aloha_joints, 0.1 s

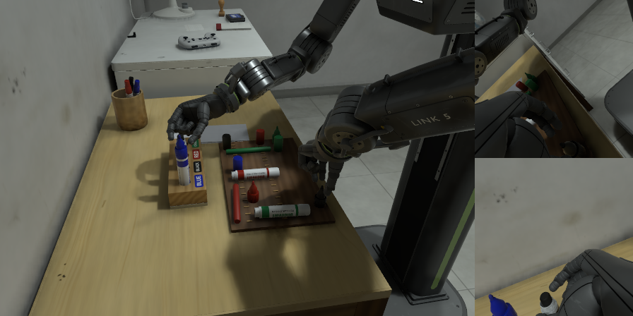R joints 23 10 -50 89 -19 -40 119, 572 68 860, 42 77 -47, 88 -48 1, 18, tips 13 18 105, 13 61 105, 5 36 62, -9 34 55, -18 33 49. L joints 80 69 -123 121 99 -28 -57, 324 197 810, 0 0 -100, -1 100 0, 31, tips 13 -18 104, 20 -61 106, 6 -61 105, -8 -34 56, -18 -32 50. Torso joints 737. Base. Camera 555 682 1195, -13 -83 -54, -99 16 -1
[1.393, 1.204, -2.142, 2.105, 1.719, -0.497, -0.989, 0.38, 0.013, -0.018, 0.104, 0.020, -0.061, 0.106, 0.006, -0.061, 0.105, -0.008, -0.034, 0.056, -0.018, -0.032, 0.050, 0.404, 0.173, -0.867, 1.560, -0.332, -0.697, 2.068, 0.22, 0.013, 0.018, 0.105, 0.013, 0.061, 0.105, 0.005, 0.036, 0.062, -0.009, 0.034, 0.055, -0.018, 0.033, 0.049, 0.737, 0.000, 0.000, 0.000]

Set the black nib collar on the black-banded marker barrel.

[1.319, 1.154, -2.137, 2.032, 1.749, -0.447, -1.058, 0.38, 0.012, -0.018, 0.105, 0.020, -0.062, 0.106, 0.006, -0.061, 0.105, -0.008, -0.034, 0.056, -0.017, -0.032, 0.050, 0.376, 0.179, -0.835, 1.433, -0.358, -0.416, 2.132, 0.22, 0.013, 0.018, 0.105, 0.013, 0.061, 0.105, 0.005, 0.036, 0.063, -0.009, 0.033, 0.056, -0.018, 0.033, 0.050, 0.737, 0.000, 0.000, 0.000]
